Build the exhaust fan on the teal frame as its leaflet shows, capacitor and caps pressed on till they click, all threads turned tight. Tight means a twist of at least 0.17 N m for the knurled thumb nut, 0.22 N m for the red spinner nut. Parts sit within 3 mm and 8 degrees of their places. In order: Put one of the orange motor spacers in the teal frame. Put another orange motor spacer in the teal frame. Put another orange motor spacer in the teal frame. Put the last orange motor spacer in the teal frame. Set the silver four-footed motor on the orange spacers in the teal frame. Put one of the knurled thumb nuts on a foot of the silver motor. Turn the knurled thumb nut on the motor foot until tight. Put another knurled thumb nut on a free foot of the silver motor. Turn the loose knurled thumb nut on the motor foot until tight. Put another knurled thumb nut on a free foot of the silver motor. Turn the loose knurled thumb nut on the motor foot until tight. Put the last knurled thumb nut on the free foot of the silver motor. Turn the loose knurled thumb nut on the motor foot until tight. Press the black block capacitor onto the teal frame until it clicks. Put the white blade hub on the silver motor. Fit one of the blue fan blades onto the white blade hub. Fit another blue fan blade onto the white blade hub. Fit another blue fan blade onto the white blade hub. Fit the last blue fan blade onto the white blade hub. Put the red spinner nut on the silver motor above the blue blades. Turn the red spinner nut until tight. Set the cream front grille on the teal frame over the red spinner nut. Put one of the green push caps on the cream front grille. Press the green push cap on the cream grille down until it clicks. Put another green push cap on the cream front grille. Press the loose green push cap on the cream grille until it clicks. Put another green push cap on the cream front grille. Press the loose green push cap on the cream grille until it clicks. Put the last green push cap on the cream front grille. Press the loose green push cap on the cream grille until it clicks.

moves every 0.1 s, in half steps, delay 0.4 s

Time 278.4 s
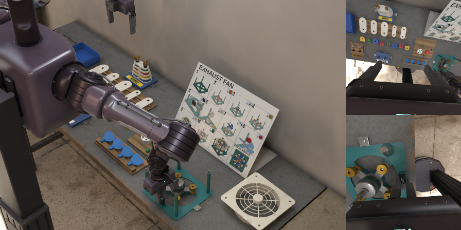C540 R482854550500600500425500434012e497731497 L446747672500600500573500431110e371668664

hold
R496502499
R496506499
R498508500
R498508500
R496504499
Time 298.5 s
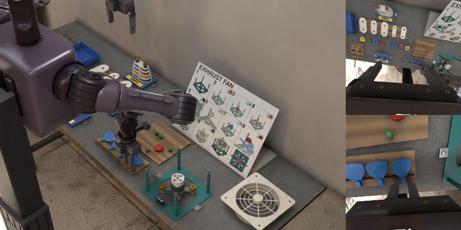C540 R451854595498600498566500425021e499748551 L446747672500600500573500431110e371668663

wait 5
R498500498
hold
hold
hold
R500482498
R500462498
R503434496502500498500
R509410493
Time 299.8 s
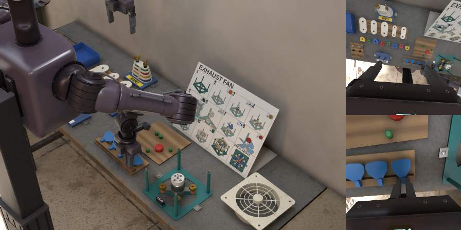C540 R451854595498600498566500425011e499748551 L446747672500600500573500431110e371668663

R529398483500500498500e526438468
R554402469501500496500e526432442
R581432453e523438404
R600466440
R611486434
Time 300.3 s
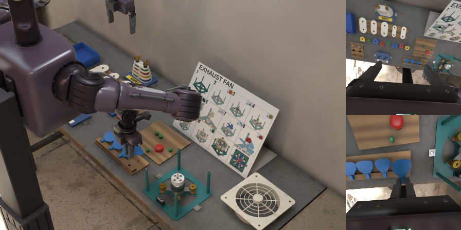C540 R453838594498600500566501425011e502741548 L446747672500600500573500431110e371668663

R613498434
R611506436
R603512443
R579526457500498498500
R550540472
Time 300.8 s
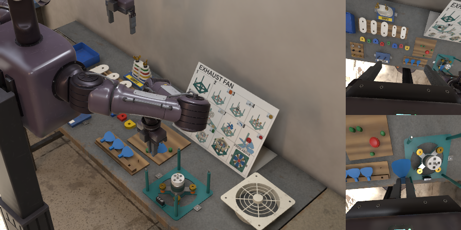C540 R478825579500600500566500425011e506726521 L446747672500600500573500431110e371668664

R523538486
R505528497
R496514499
hold
hold
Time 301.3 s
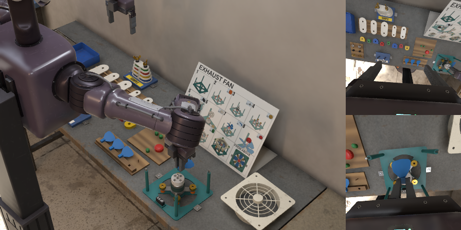C540 R500832567500600500566500425011e501724503 L446747672500600500573500431110e371668664

hold
hold
hold
R498498502
hold
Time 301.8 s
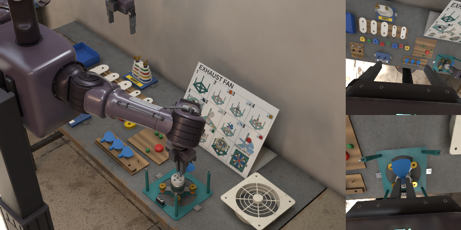C540 R500835567500600500566500425011e501725504 L446747672500600500573500431110e371668664

R496498501
R496498501
hold
hold
R498500500
R498504500
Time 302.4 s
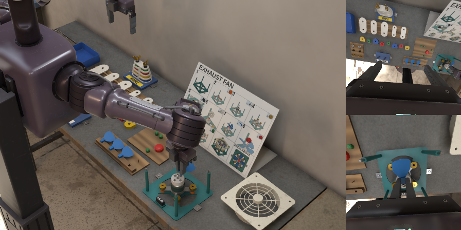C540 R501835567500600500566500425011e501725504 L446747672500600500573500431110e371668664

R496508499
R496508499
R498504500
R498500500
hold
R498498500
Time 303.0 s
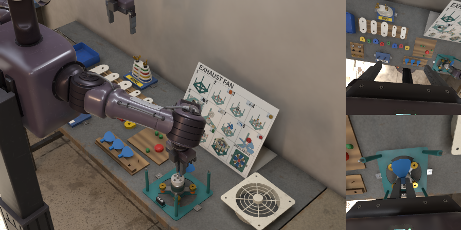C540 R500837567500600500566500425011e501726505 L446747672500600500573500431110e371668664

R498498502
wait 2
R496500499
hold
R496498497
R498498498
R498500500
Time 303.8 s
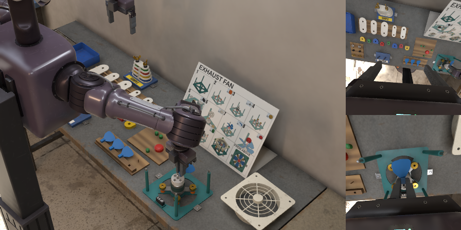C540 R500837567500600500566500425011e502726505 L446747672500600500573500431110e371668664

R498502502
R498504502
R498504500
R498506500
R498506500
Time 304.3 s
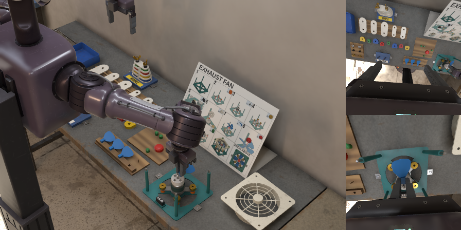C540 R500837567500600500566500425011e501726505 L446747672500600500573500431110e371668664

R498506500e505496515
R498504500e504498511
hold
R498500500500500500510
R498500500500500500506
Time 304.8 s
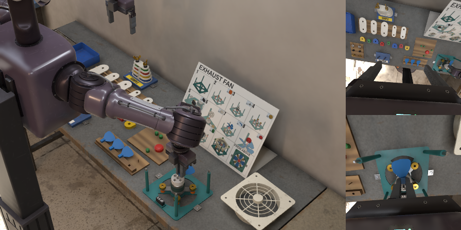C540 R500839567500600500567500425011e502727506 L446747672500600500573500431110e371668664

hold
hold
hold
hold
R496498499
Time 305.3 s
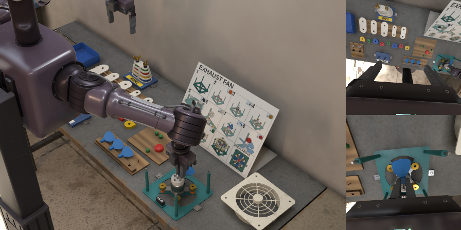C540 R500840567500600500566500425011e502727507 L446747672500600500573500431110e371668664

hold
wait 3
R496484499
R493466503500500502504
R478452512498500502500
R459444525498500502500
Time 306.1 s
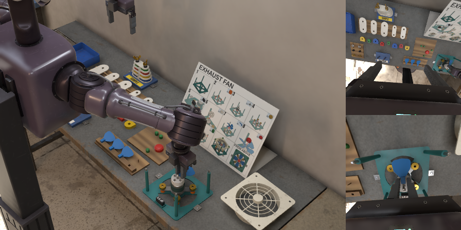C540 R500840567500600500566500425017e502727507 L446747672500600500573500431110e371668664

R430456543498500502500
R409474557
R400490564e523516591
R397496567e518520605
R397498565e508524615
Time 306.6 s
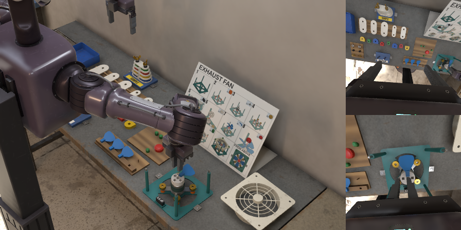C540 R496831570498600499566500425017e502725506 L446747672500600500573500431110e371668664

R396500563e497528619
R398502563500498500500e487528624
R398506563e476520628
R408528559e465518620
R422556549e457532598
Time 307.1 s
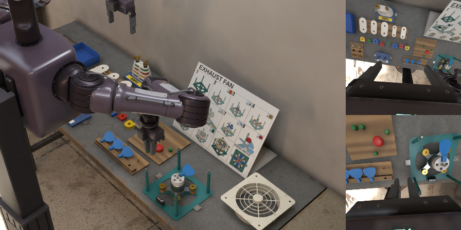C540 R470828587498600498567500425021e507729531 L446747672500600500573500431110e371668664

R446572531
R471574515e472554520
R489560504e484544499
R496540497
R500518498
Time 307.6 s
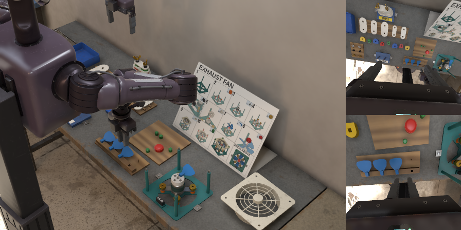C540 R445835604499600498567499426021e499737563 L446747672500600500573500431110e371667663

R500504500
hold
hold
hold
hold
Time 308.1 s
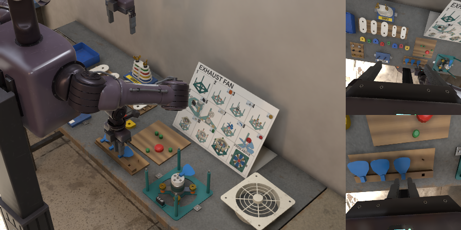C540 R441849606498600498567500426021e494746566 L446747672500600500573500431110e371668664

R501500496
R501500494
hold
hold
hold
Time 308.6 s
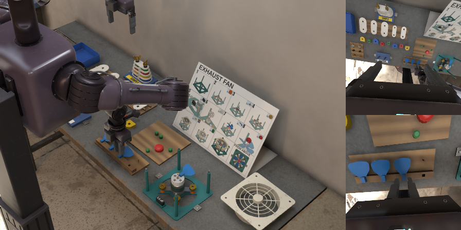C540 R441849606498600498567500426021e494746566 L446747672500600500573500431110e371668664

R498510500500502500500
R498520500500504500500
R498520498500504500500
R498516498
R498510498
R498506498
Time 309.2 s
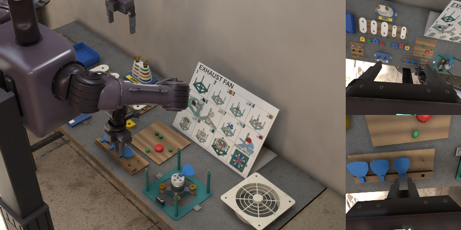C540 R441850606498600498567500426021e494747566 L446747672500600500573500431110e371668663

hold
hold
R500500500500500500479
hold
hold
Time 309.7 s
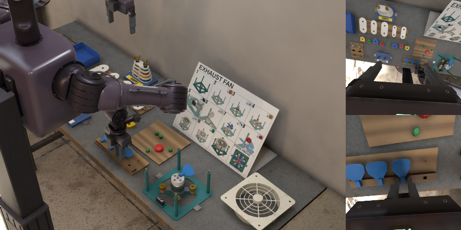C540 R441854606498600498565500424021e493749566 L446747672500600500573500431110e371668663

hold
hold
hold
hold
hold
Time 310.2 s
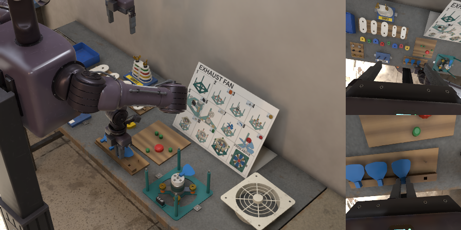C540 R441854606498600498565500424011e493749566 L446747672500600500573500431110e371668663

R498484498
R498464498502502500500
R503438496502504498500
R507418493500512498500
R520404481500534498500e528452479
R534404469500558498500e535426472
R545428461500574498500e535420463
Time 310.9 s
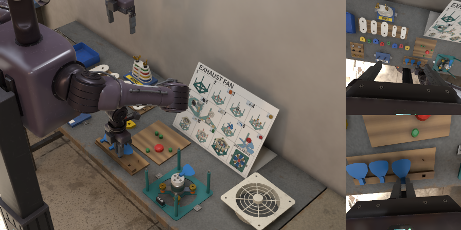C540 R441849605498600499565500424011e494747565 L446747672500600500573500431110e371668663

R550458458498582500500e530450444
R550480456498586500500e522482431
R550492456498586500500e517496424
R548498456500586500500e512498421
R548500458500586500500e508498420
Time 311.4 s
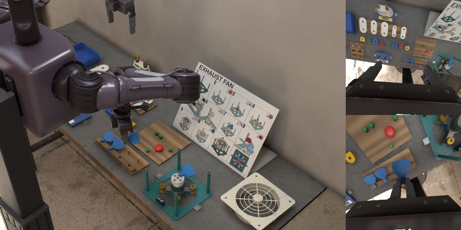C540 R450826599500600500522500402011e502731558 L446747672500600500573500431110e371667664

R550500458500586500500e504492421
R550500456498586500500
R548498458498586500500
R548498458500586500500
R548500458500586498500
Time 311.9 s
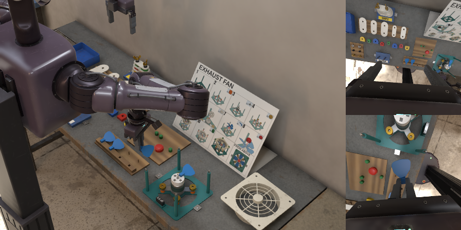C540 R464825587499600500443500418011e507729536 L446747672500600500573500431110e371668664

R548500458500584500500
R550500460500584500500
R548502460500586500500
R548508460500586500500
R548514460500582500500
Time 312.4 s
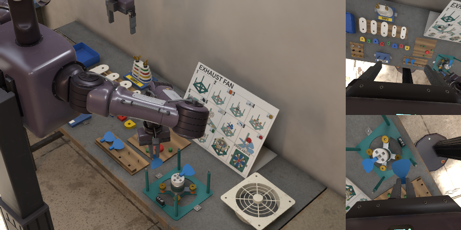C540 R478825575499600500401499486011e505727515 L446747672500600500573500431110e371668664

R538526466500570500500
R527536474500552500500
R515536486498528498500
R503526496
R498512502500500500500
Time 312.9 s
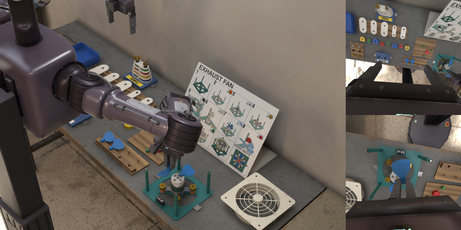C540 R492828564499600501421499561011e499725499 L446747672500600500573500431110e371668664

R496502499
hold
hold
hold
hold
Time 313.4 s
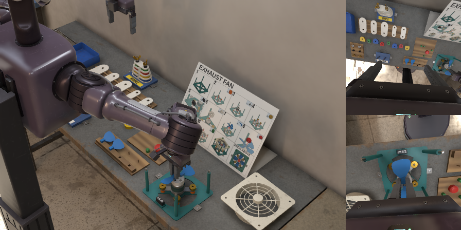C540 R495835562499600500434499575011e498726498 L446747672500600500573500431110e371668664

R495498503
hold
hold
hold
R498500502
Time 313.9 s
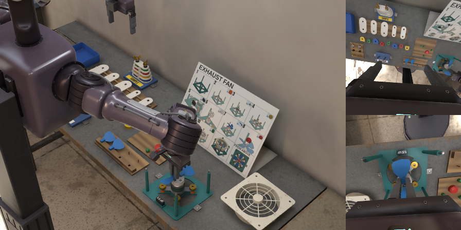C540 R495835562499600500434499575011e498726498 L446747672500600500573500431110e371668664

R498506502
R498508500
R498508500
hold
R496500501
hold
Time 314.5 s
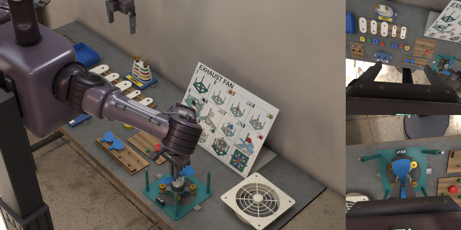C540 R495836562499600500433499575011e499727499 L446747672500600500573500431110e371668664

R494498497
hold
R498500498
R500500500
R500498502
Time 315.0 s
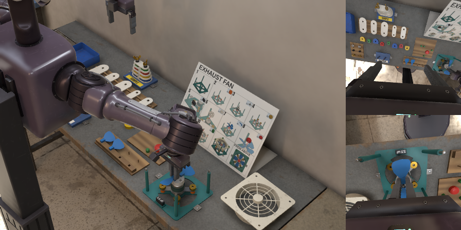C540 R495837562499600500433499575011e499727500 L446747672500600500573500431110e371668664

R500498502
R498498502
R496500501
R496500499
R496502497
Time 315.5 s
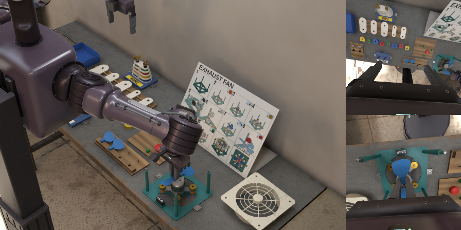C540 R495837562499600500433499575011e499727499 L446747672500600500573500431110e371668664

R496504499
R498504500
R498506500
R496506499
R496506499
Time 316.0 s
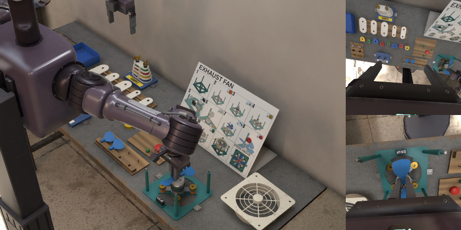C540 R495838562499600500433499575011e499727500 L446747672500600500573500431110e371668664

R496504499
R498502500
R498500500500500500510
R498500500500500500506
hold
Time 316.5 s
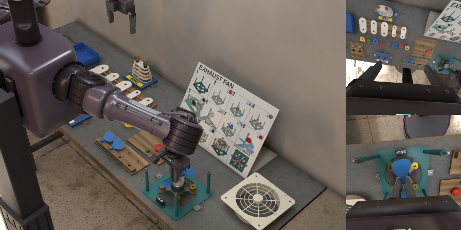C540 R495840562499600500434499575011e499728500 L446747672500600500573500431110e371668664

hold
hold
hold
hold
hold
R496480501500500498500
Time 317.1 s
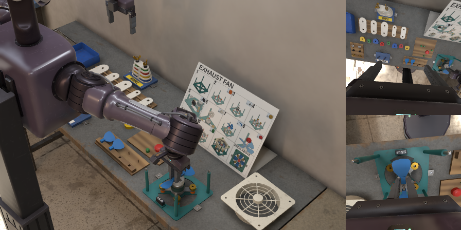C540 R495840562499600500433499575017e499728501 L446747672500600500573500431110e371668664

R493462505503496496504
R479450517503472496500
R460446532503448496500e509488516
R447460546500428498500
R438478552500416498500
R434490555500410500500
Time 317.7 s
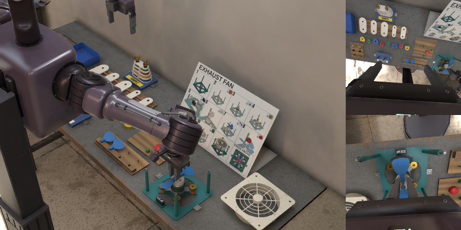C540 R494836563500600501432499574017e498727499 L446747672500600500573500431110e371668664

R434496555500410500500
R434500553500410500500e521514589
R432500553500410500500
R432498553500412500500
R432498553500412500500
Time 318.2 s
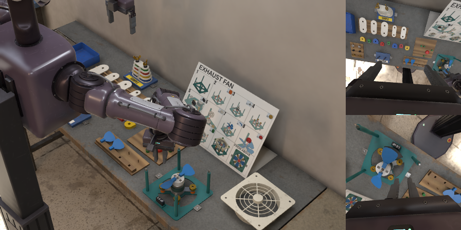C540 R480828575500600503401500514021e503728509 L446747672500600500573500431110e371668663

R434498553500410500500
R436498554500410500500e488502603
R434498553500410500500e482498604
R434498553502412500500e475500597
R434500551502412500500e465500595
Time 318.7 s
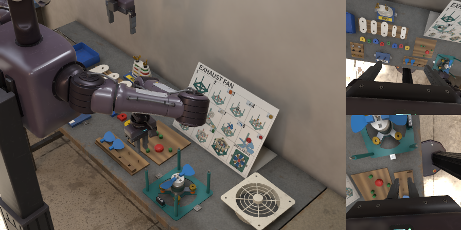C540 R463828590498600502425500434021e506732535 L446747672500600500573500431110e371668663

R434504551500410500500
R436522552500410500500
R439544548500416500500
R453568536502436500500
R472582523502458500500
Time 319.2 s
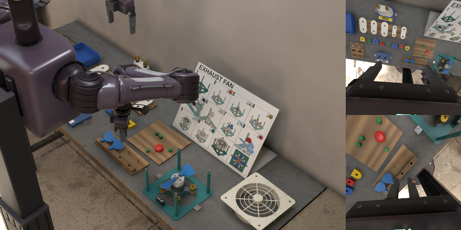C540 R445828605497600500502500400021e500732562 L446747672500600500573500431110e371668664

R488570510502478500500
R496546499
R499520496
hold
R500500498
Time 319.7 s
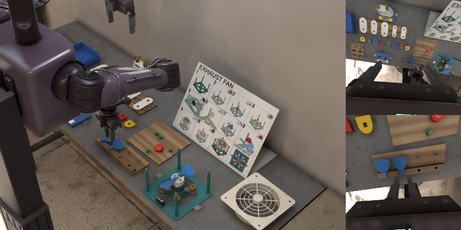C540 R431842617498600498564499423021e487739581 L446747673500600500573500431110e371667664

hold
R498500498
R498510498500502500500
R498520498500504500500
R500520498
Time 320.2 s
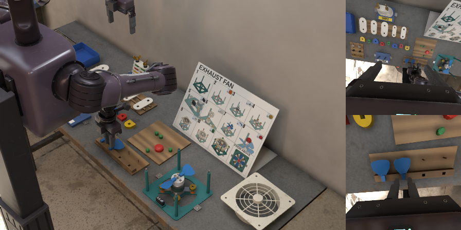C540 R431849617498600498566500425021e485742582 L446747672500600500573500431110e371667664

R500516498e493502507
R498510498e495500505
R498506498
hold
R500500498
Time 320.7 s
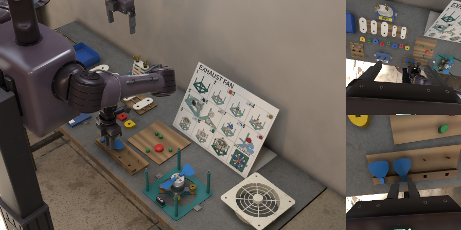C540 R431852617498600498565500424021e484744582 L446747672500600500573500431110e371667664

R500498498500500500479
hold
hold
hold
hold
hold
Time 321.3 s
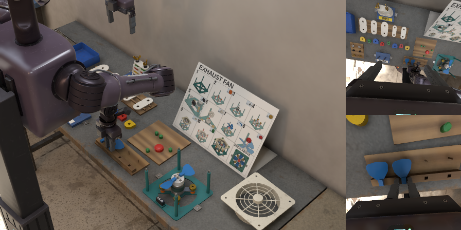C540 R431854617498600498565500424021e483745582 L446747672500600500573500431110e371667664

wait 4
R501500496
hold
hold
hold
R501486496500500498500
R501468496
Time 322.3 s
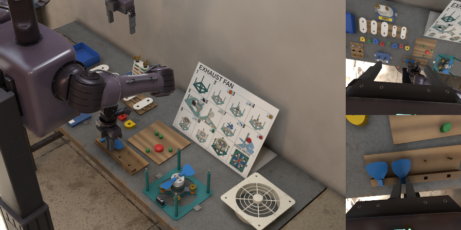C540 R431854617498600498565500424011e483745582 L446747672500600500573500431110e371667664

R503444496502498498500
R510426490502492498500
R531418475502478498500
R554422457500462498500
R573448440500448498500
R588476428500438500500e555446418
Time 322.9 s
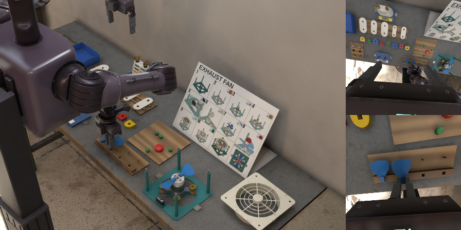C540 R431847617499600499565500424011e485741582 L446747673500600500573500431110e371667664

R592492425500434500500e551450407
R592498425500434500500e544460396
R592500427500434500500e535480380
R592500427498432500500e528500365
R592500427498432500500e512510360
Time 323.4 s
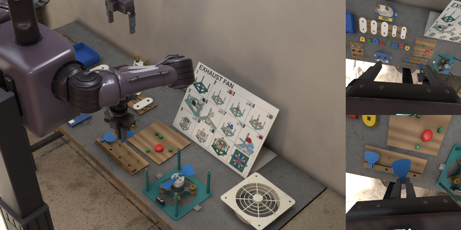C540 R447831604500600500589500455011e499725567 L446747672500600500573500431110e371668664

R592500427500432500500e495510363
R592500429500432498500e487500378
R585502430498436498500e480496403
R566504445498448498500e480504428
R547508462500462500500
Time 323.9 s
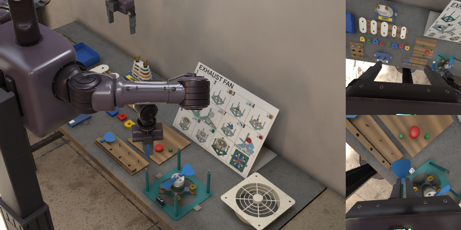C540 R473831584500600500599500517011e508721533 L446747672500600500573500431110e371668664

R524514480500480500500
R507516495
R500512500500498498500
hold
hold
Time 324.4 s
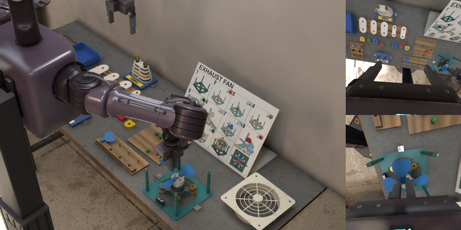C540 R494832568500600500577500564011e503722507 L446747672500600500573500431110e371668664

R496498499500500500500
hold
R496502501
R496506501
R498508502
